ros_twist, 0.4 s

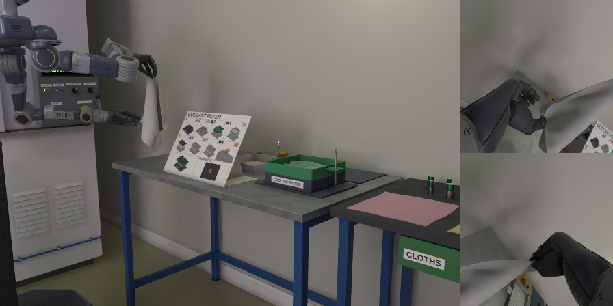R 635 -75 1292, 48 -31 -82, 88 23 42, 0, tips 13 43 124, 22 47 125, 3 49 127, -13 47 122, -27 49 109. L 598 51 1081, 37 -91 -17, -93 -37 1, 38, tips 15 -20 124, 21 -73 125, 4 -73 125, -12 -74 122, -28 -75 110. Base. Camera -513 -1880 1270, 67 72 -17, 73 -68 -1

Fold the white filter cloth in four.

right_twist: {linear: {x: 0.000, y: 0.000, z: 0.000}, angular: {x: 0.00, y: 0.00, z: 0.00}}
right_gripper: {position: 0.000}
right_thumb: {thumb_x: 0.000, thumb_y: 0.000, thumb_z: 0.000}
right_index: {index_x: 0.000, index_y: 0.000, index_z: 0.000}
right_middle: {middle_x: 0.000, middle_y: 0.000, middle_z: 0.000}
right_ring: {ring_x: 0.000, ring_y: 0.000, ring_z: 0.000}
right_little: {little_x: 0.000, little_y: 0.000, little_z: 0.000}
left_twist: {linear: {x: 0.002, y: -0.007, z: -0.001}, angular: {x: 0.00, y: 0.00, z: 0.00}}
left_gripper: {position: 0.038}
left_thumb: {thumb_x: 0.000, thumb_y: 0.000, thumb_z: 0.000}
left_index: {index_x: 0.000, index_y: 0.000, index_z: 0.000}
left_middle: {middle_x: 0.000, middle_y: 0.000, middle_z: 0.000}
left_ring: {ring_x: 0.000, ring_y: 0.000, ring_z: 0.000}
left_little: {little_x: 0.000, little_y: 0.000, little_z: 0.000}
cmd_vel: {linear: {x: 0.000, y: 0.000}, angular: {z: 0.000}}
